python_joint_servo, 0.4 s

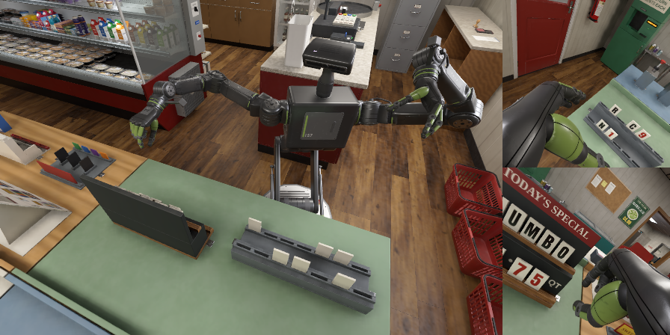R joints 75 128 -63 94 112 -41 -12, 269 -700 212, 42 -18 -89, 82 -34 45, 13, tips 15 27 124, 15 66 125, 6 43 74, -10 40 66, -21 39 59. L joints 119 53 -50 120 89 -99 126, 374 144 399, 41 -73 -55, -83 -55 10, 96, tips 15 12 123, 21 -106 124, 4 -106 125, -13 -107 122, -28 -104 102. Torso joints 309. Base. Camera 959 -305 787, -70 0 -71, -1 100 0
right.servo_j([1.309, 2.242, -1.098, 1.636, 1.951, -0.718, -0.217])
right.gripper.move(0.013)
right.move_thumb(0.015, 0.027, 0.124)
right.move_index(0.015, 0.066, 0.125)
right.move_middle(0.006, 0.043, 0.074)
right.move_ring(-0.010, 0.040, 0.066)
right.move_little(-0.021, 0.039, 0.059)
left.servo_j([2.075, 0.919, -0.874, 2.100, 1.550, -1.724, 2.206])
left.gripper.move(0.096)
left.move_thumb(0.015, 0.012, 0.123)
left.move_index(0.021, -0.106, 0.124)
left.move_middle(0.004, -0.106, 0.125)
left.move_ring(-0.013, -0.107, 0.122)
left.move_little(-0.028, -0.104, 0.102)
torso.move(0.309)
base.move(0.000, 0.000, 0.000)

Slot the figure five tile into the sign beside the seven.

finish()
